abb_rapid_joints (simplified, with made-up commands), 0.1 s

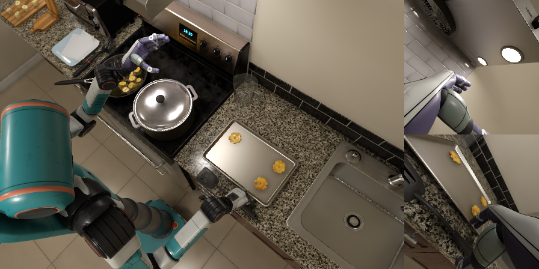R joints -19 14 15 119 7 -63 -11, 357 -375 962, 0 -31 -95, 100 0 0, 73, tips 15 3 122, 23 92 122, 6 91 123, -9 32 78, -18 32 71. L joints 22 26 -10 132 33 -35 86, 500 85 1459, 38 -92 10, -85 -39 -35, 93, tips 15 10 122, 21 -103 119, 4 -105 123, -13 -106 119, -28 -102 98. Torso joints 634. Camera 183 -439 2108, 26 32 -91, 65 -76 -8
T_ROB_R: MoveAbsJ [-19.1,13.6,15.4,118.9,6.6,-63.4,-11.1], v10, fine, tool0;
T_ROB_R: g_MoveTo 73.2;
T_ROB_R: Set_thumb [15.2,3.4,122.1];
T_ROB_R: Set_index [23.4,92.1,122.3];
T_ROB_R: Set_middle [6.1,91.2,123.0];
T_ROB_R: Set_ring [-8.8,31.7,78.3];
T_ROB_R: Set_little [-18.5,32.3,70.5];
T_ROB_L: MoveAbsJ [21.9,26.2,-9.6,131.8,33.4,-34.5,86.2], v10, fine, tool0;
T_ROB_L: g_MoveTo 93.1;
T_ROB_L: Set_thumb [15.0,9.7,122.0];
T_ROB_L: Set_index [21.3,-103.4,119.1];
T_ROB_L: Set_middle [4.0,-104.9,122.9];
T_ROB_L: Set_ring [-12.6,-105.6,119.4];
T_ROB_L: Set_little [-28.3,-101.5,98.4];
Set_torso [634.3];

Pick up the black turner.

T_ROB_R: MoveAbsJ [-19.5,13.5,15.4,116.2,6.8,-60.4,-11.4], v150, fine, tool0;
T_ROB_R: g_MoveTo 54.5;
T_ROB_R: Set_thumb [15.2,13.4,122.1];
T_ROB_R: Set_index [23.4,82.1,123.3];
T_ROB_R: Set_middle [6.1,80.2,123.0];
T_ROB_R: Set_ring [-8.9,32.0,78.5];
T_ROB_R: Set_little [-18.0,32.4,70.6];
T_ROB_L: MoveAbsJ [21.8,26.2,-9.6,131.9,33.4,-34.5,86.3], v10, fine, tool0;
